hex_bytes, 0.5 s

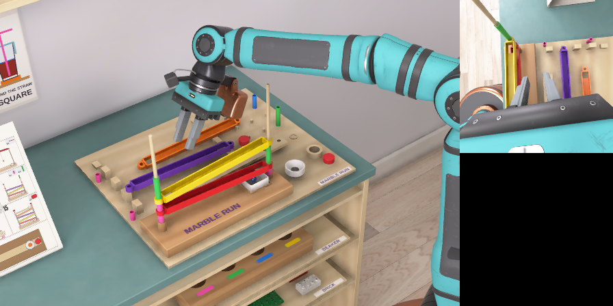R -143 1022 1355, -36 87 -32, -69 -2 72, 29. Camera 1209, -3 62 79, 100 4 0

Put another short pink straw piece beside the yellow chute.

2C7A8E75989680A736BBE
